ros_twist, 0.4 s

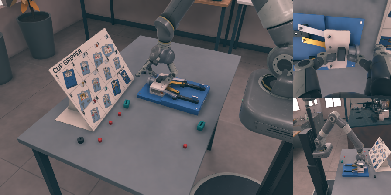R 554 -139 73, 8 0 -100, 100 -2 8, 28, tips 0 -28 157, 30 104 173, 0 24 160, -30 98 174. Base. Camera 183 821 750, 33 -72 -61, -91 -42 0

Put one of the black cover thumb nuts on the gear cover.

twist: {linear: {x: 0.034, y: -0.028, z: 0.045}, angular: {x: 0.01, y: 0.02, z: -0.17}}
gripper: {position: 0.030}
thumb: {thumb_x: 0.000, thumb_y: 0.002, thumb_z: 0.002}
index: {index_x: 0.000, index_y: 0.013, index_z: -0.012}
middle: {middle_x: 0.000, middle_y: 0.003, middle_z: 0.001}
ring: {ring_x: 0.000, ring_y: 0.036, ring_z: -0.027}
cmd_vel: {linear: {x: 0.000, y: 0.000}, angular: {z: 0.000}}
